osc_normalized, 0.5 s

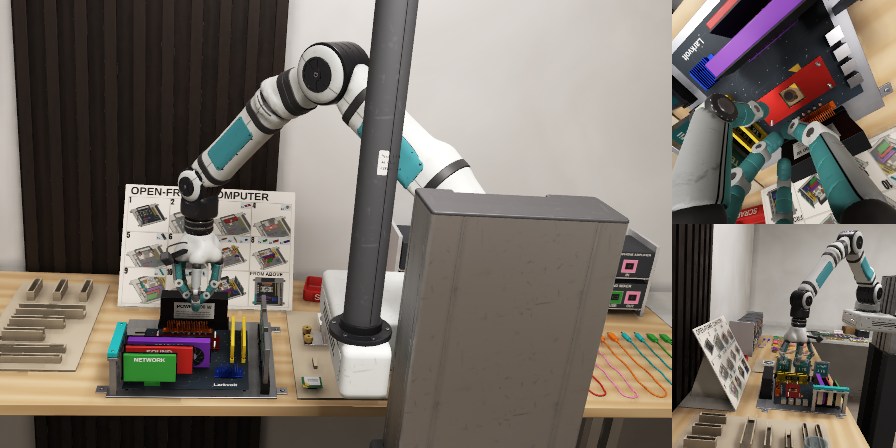R 464 439 125, 0 0 -100, 100 1 0, 67, tips 0 -39 147, 8 -3 147, 25 35 147, -25 35 147, -8 -2 147. Base. Camera -950 377 805, 93 -15 -33, -12 -99 9

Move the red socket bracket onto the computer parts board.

[-0.010, 0.098, -0.293, 0.000, 0.000, 0.000, 0.16, 0.000, 0.000, 0.000, 0.000, 0.000, 0.000, 0.000, 0.000, 0.000, 0.000, 0.000, 0.000, 0.000, 0.000, 0.000, 0.000, 0.000, 0.000]
